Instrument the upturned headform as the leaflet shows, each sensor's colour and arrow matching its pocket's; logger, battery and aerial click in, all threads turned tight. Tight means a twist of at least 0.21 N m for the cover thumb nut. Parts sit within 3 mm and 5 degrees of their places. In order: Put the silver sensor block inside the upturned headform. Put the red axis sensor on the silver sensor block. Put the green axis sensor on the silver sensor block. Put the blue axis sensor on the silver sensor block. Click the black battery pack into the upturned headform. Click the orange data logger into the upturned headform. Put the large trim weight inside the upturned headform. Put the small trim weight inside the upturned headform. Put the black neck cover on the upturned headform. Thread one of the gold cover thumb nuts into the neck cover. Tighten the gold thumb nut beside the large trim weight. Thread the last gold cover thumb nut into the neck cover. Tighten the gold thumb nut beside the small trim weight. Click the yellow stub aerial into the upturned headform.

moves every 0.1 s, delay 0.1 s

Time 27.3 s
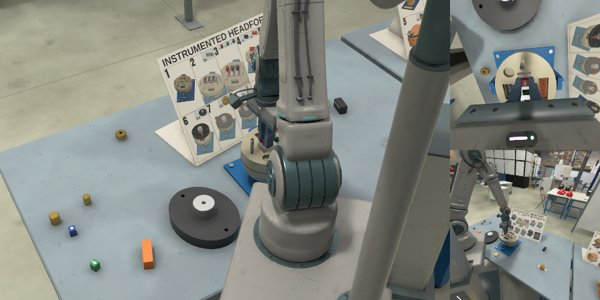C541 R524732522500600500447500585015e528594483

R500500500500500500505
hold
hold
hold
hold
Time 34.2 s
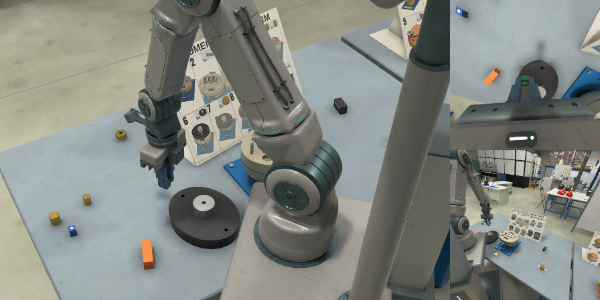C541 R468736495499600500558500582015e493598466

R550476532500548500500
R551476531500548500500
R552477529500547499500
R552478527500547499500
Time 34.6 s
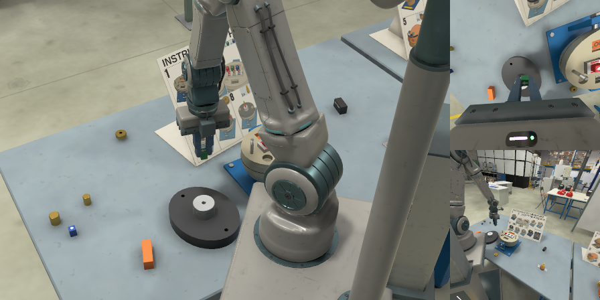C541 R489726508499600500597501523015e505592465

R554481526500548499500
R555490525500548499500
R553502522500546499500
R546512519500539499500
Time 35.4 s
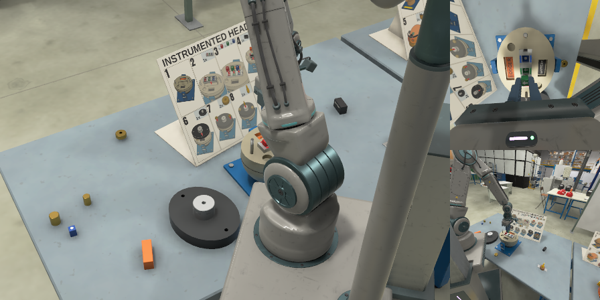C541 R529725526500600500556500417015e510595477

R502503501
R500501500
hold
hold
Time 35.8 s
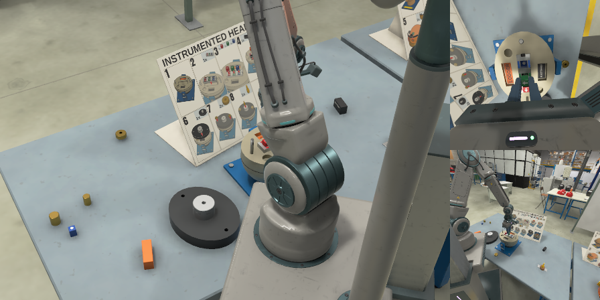C541 R530727526500600500553500415015e510596480

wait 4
R500502500
R500504500
R500506500
R501507499500501500500
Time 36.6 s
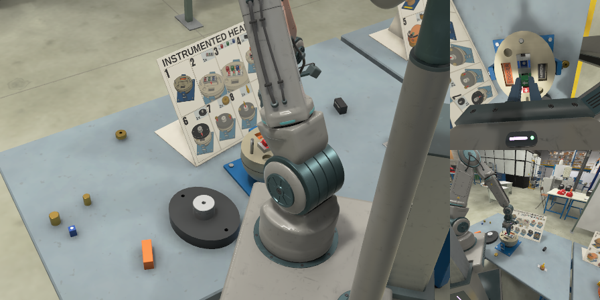C541 R530728526500600500553500415015e509597481

R501508499
R500508500
R500506500
R500503500
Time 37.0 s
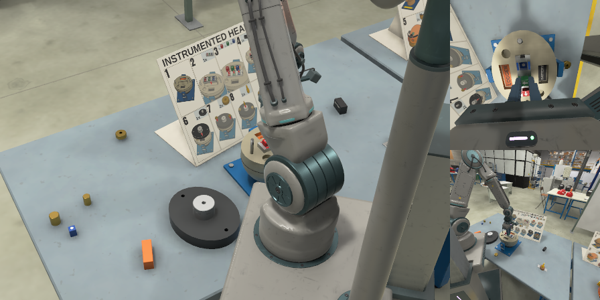C541 R531731526500600500552500415015e509598484

R500501500
hold
hold
R500501500500500500510
R500501500500500500505
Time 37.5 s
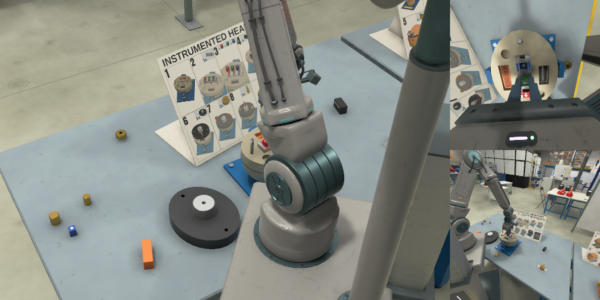C541 R531732526500600500552500415015e509599485

hold
hold
hold
hold
R500497500
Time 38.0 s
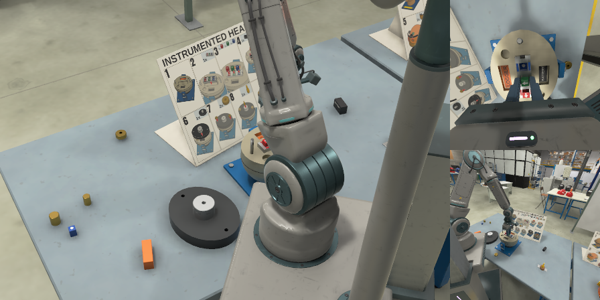C541 R531732526500600500552500415020e509599485

R500492500
R499482499
R496473498500498500500
R486466495500495500500
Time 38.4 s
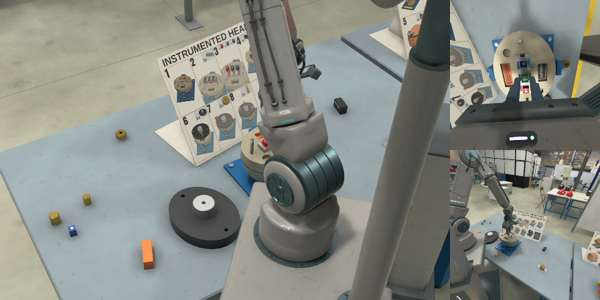C541 R530727526500600500553500415020e509597481

R474464490500491500520
R460470484500487500500
R450478480500483499500
R444490479500481499500
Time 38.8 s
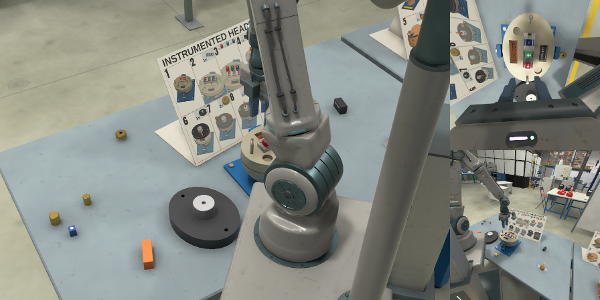C541 R517713521500600500565500424040e514590464

R442502479500480500500
R443513478499480500500
R444519478499481500500
R444523479500481501500
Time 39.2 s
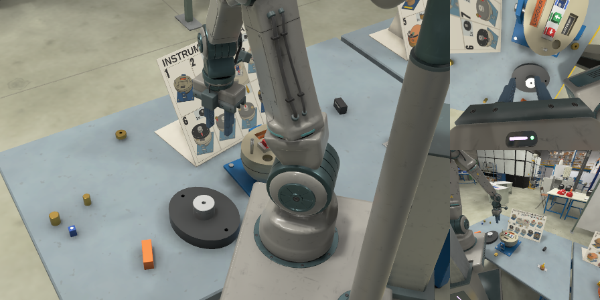C541 R493715512501600500584499446040e511589457

R444524480500481501500
R444525479500481501500
R444525479500481501500
R445524479500480501500e462519497
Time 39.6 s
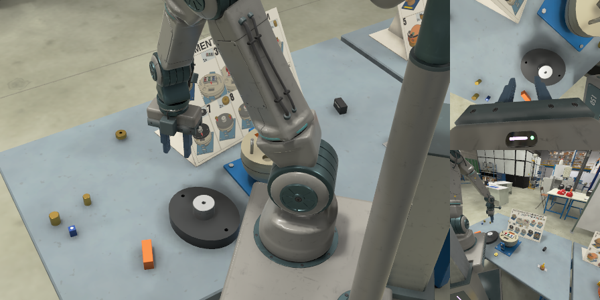C541 R469725502501600500596499472040e496594457

R445524479500480501500e462521496
R444525480500481500500e464523497
R444525480500481500500e466525497
R444524480500481501500e467526496
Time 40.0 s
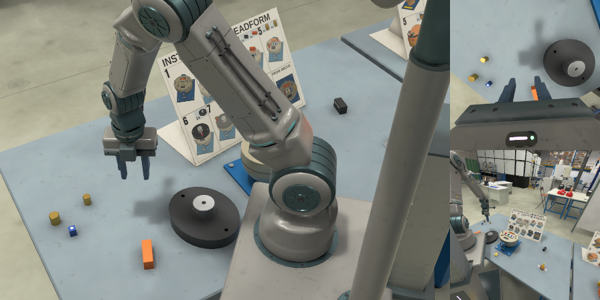C541 R445736493501600500600499501040e479603455

R445524479500481501500e468528495
R446524479499481501500e469530494
R448524481499482501500e471531494
R457524484500485501500e475529497
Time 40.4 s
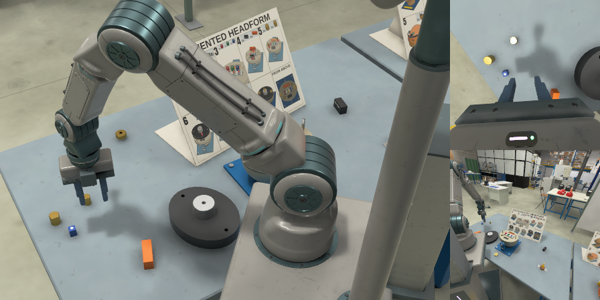C541 R422746484500600500596500529040e465615452

R468524488500489500500e480526499
R482520494500494500500e486519501
R493516498
R499510500
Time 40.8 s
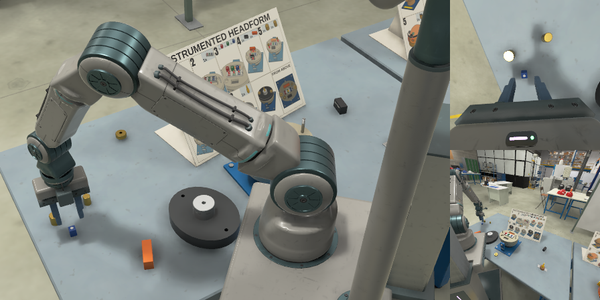C541 R410755480501600500591499542040e456626451

R500505501500500501500
hold
hold
hold
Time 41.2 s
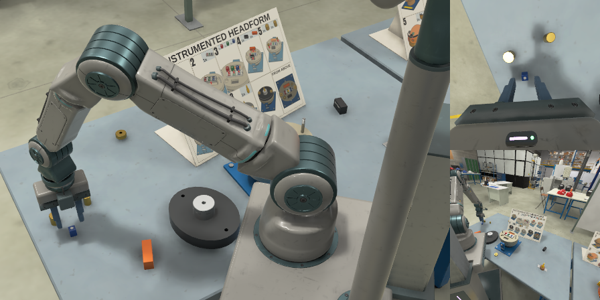C541 R410757480500600500591500542040e455628452

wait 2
R500503499
R500507499500499500500
R500512499500498500500
R500514499
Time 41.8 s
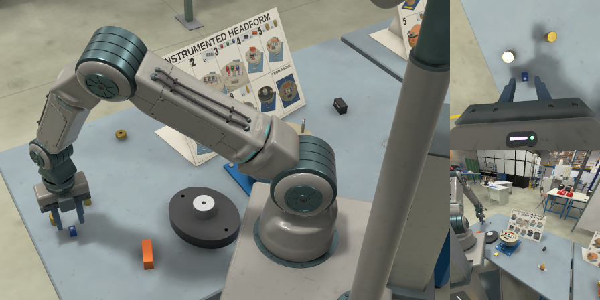C541 R410759479500600500590500543040e454629452

R501512499500499500500
R501508500
R500504500
hold
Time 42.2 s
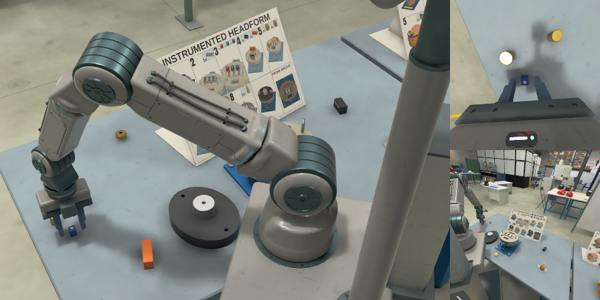C541 R410764479500600500590500544040e453632453

hold
hold
R500500500500500500460
hold
hold
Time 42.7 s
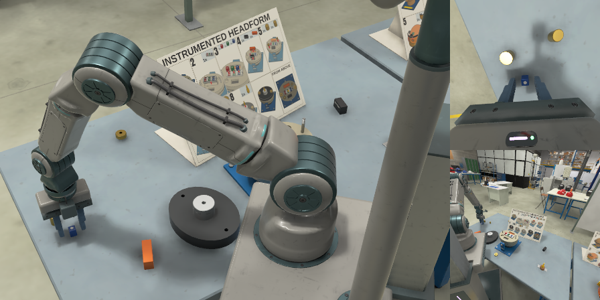C541 R410764479500600500590500544034e452633453

hold
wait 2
R501497500
R502493501
R506487503500498500500
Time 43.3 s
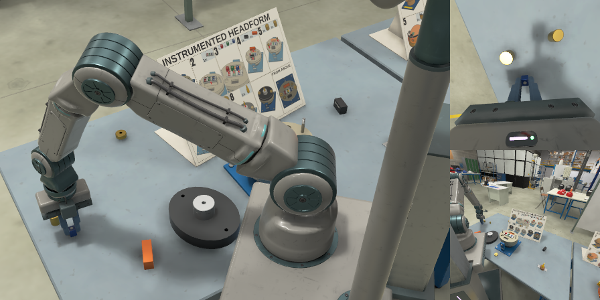C541 R410764479500600500590500544015e453632453

R513482506500495500500
R527479511500490500500
R540478516500485500500
R549478519500482500500
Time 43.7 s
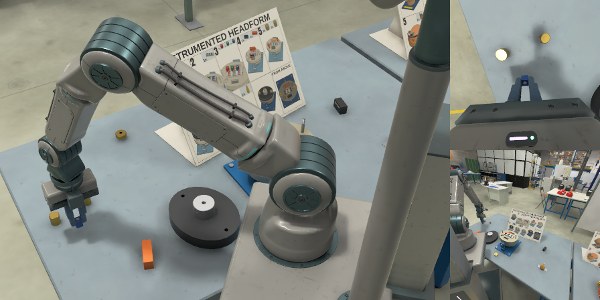C541 R416757482500600500586500551015e458625455

R553477521500480499500
R554477521500480499500
R554477521500480499500
R554478521499480499500
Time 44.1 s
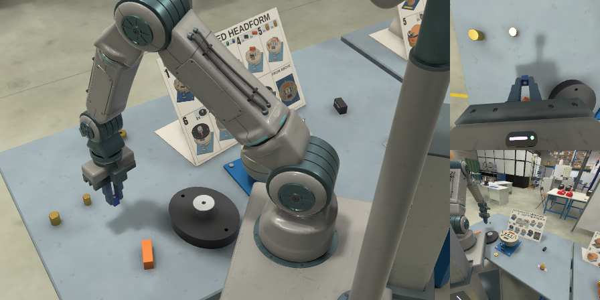C541 R438747490500600500568500573015e473611465

R554478522499480499500
R554478522500480499500
R554477521500480500500
R554477520500480500500
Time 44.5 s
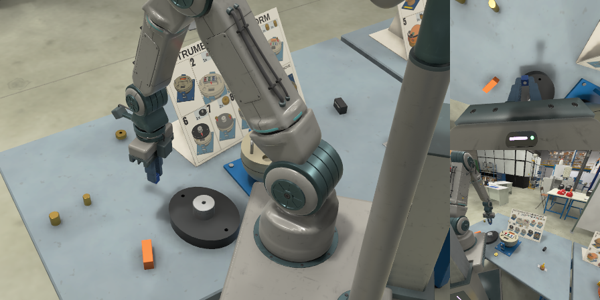C541 R461737500500600500543500590015e491600472

R553477521500480499500
R553478522500480499500
R553478521500480499500
R554478521500480500500
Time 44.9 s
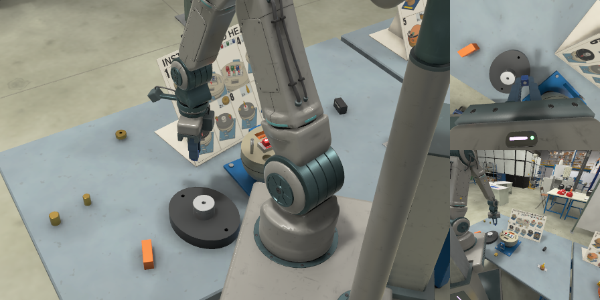C541 R484727509500600500514500599015e511593473

R554478521500480500500
R554483522500479499500
R554490522500479499500
R554501522500479499500
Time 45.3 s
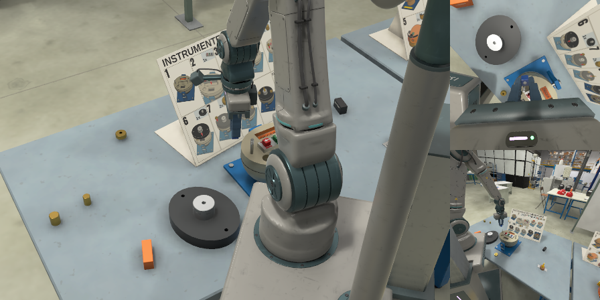C541 R508719518499600500484500599015e525589469

R553510521500480500500
R546515518500482500500
R537516515500486499500
R524515510501491499500
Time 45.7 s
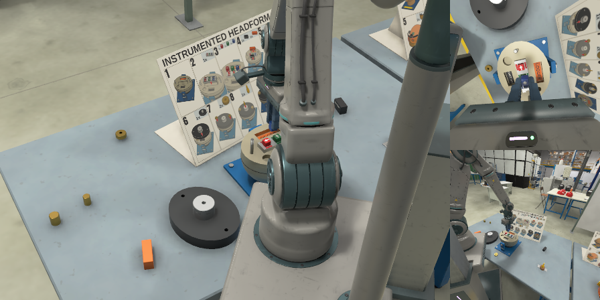C541 R530721527499600500456500590015e533591476

R513512506501494499500
R506507502
R502503501500499500500
R501501500
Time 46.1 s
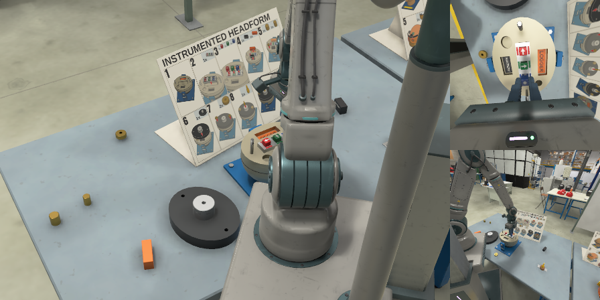C541 R537727530500600500447500585015e536594482

hold
hold
hold
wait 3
R499502500
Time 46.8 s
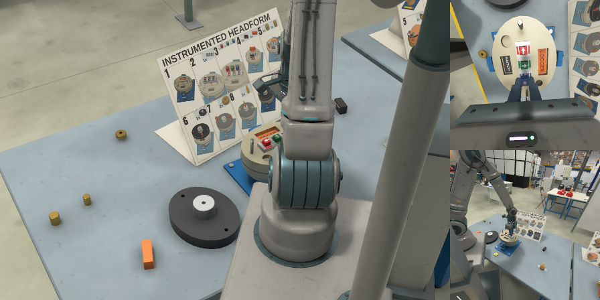C541 R537727530500600500447500585015e536594483

R499504501
R499506501
R500507501
R500508500
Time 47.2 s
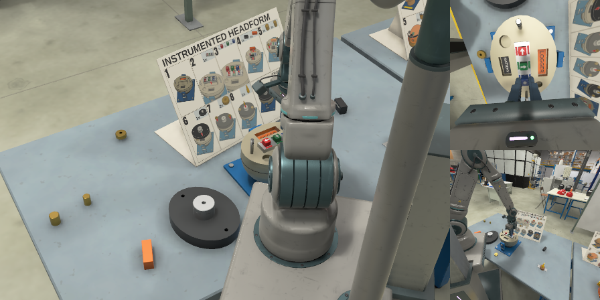C541 R537729530500600500447500585015e536595485

R500507500
R500505500
R500503500
R500502500
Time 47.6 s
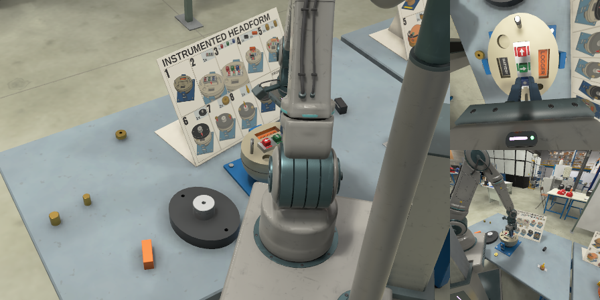C541 R537731531500600500447500585015e536596487

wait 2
R500502500500500500510
R500502500500500500505
R500501500
hold
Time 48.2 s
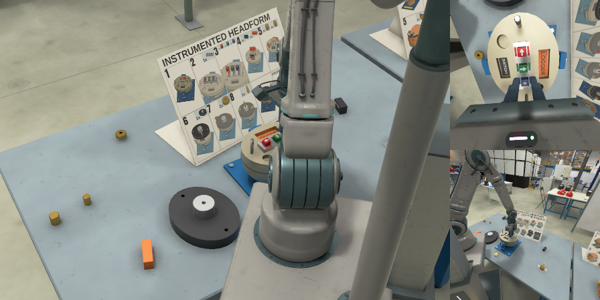C541 R537732531500600500447500585023e536596487

hold
hold
R500497500
R500492500
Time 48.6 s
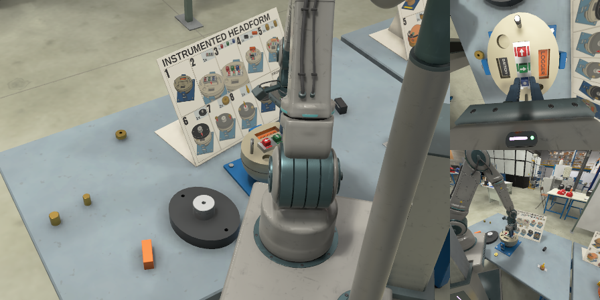C541 R537732531500600500447500585020e536596487

R500482500500501500500
R502472503500503500500
R508463511500509500500
R515460522500517500528
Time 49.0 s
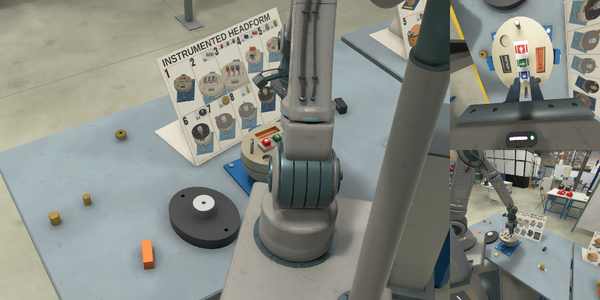C541 R538723531500600500450500587020e536593481

R524467535500526500500
R531479544500533500500
R533497549499537500500
R534512549500537500500
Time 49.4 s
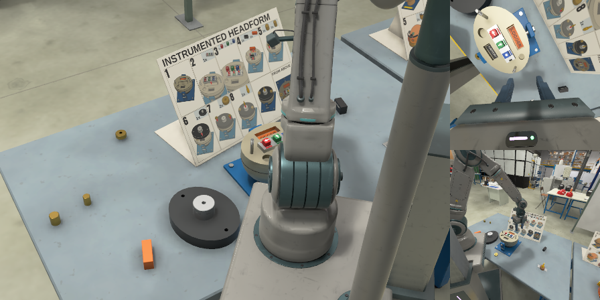C541 R549710547500600500490500599048e537593480

R533525548500536500500
R532532545501535500500
R530537544501534499500
R530537545501533499500
